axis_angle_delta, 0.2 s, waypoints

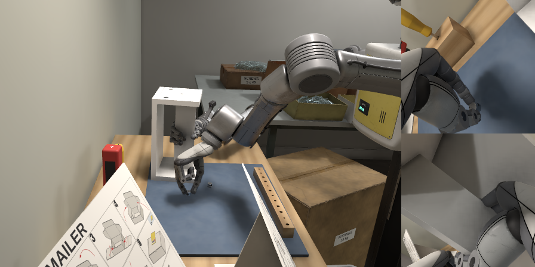R 700 -105 157, 3 100 -1, 100 -3 2, 20, tips 15 25 131, 23 67 131, 7 55 130, -10 65 130. L 698 66 54, -3 25 -97, -100 1 3, 2, tips 16 -38 134, 17 -63 135, 7 -48 71, -11 -45 62. Base. Camera 805 1023 590, -13 -93 -35, -99 12 6

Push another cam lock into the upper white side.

right position: 0.0 0.0 0.1; rotation: -0.59 -0.80 0.09 1.0; gripper: 0.5; thumb: -0.6 4.2 -1.6; index: -0.1 -1.4 -0.4; middle: -0.1 -0.7 -0.3; ring: 0.0 -0.3 -0.1
left position: 0.2 -0.8 4.3; rotation: 0.19 0.04 -0.98 5.3; gripper: 0.0; thumb: 0.1 -0.7 -0.2; index: 0.1 0.7 -0.2; middle: 0.0 0.0 -0.1; ring: 0.0 0.0 0.0
base: 0.0 0.0 0.0
